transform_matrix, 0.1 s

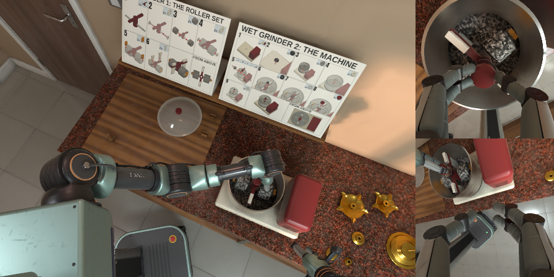R 651 -28 383, 3 44 -90, 68 -67 -31, 25, tips 0 -22 145, 12 20 147, -12 21 147. L 605 242 241, 0 0 -100, 19 -98 0, 30, tips 0 24 145, 12 -22 146, -12 -25 146. Base. Camera 354 29 1300, 7 37 -92, 98 -17 0
right matrix: 0.737 0.675 0.027 0.651 0.598 -0.671 0.438 -0.028 0.314 -0.307 -0.898 0.383; gripper: 0.025; thumb: 0.000 -0.022 0.145; index: 0.012 0.020 0.147; middle: -0.012 0.021 0.147
left matrix: 0.981 0.193 0.005 0.605 0.193 -0.981 0.001 0.242 0.005 0.000 -1.000 0.241; gripper: 0.030; thumb: 0.000 0.024 0.145; index: 0.012 -0.022 0.146; middle: -0.012 -0.025 0.146
base: 0.000 0.000 0.000

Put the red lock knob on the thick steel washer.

right matrix: 0.737 0.675 0.027 0.651 0.598 -0.671 0.438 -0.027 0.314 -0.307 -0.899 0.383; gripper: 0.024; thumb: 0.000 -0.021 0.145
left matrix: 0.964 -0.265 0.004 0.603 -0.265 -0.964 -0.001 0.241 0.004 0.000 -1.000 0.239; gripper: 0.015; thumb: 0.000 -0.006 0.131; index: 0.012 -0.002 0.139; middle: -0.012 0.002 0.136
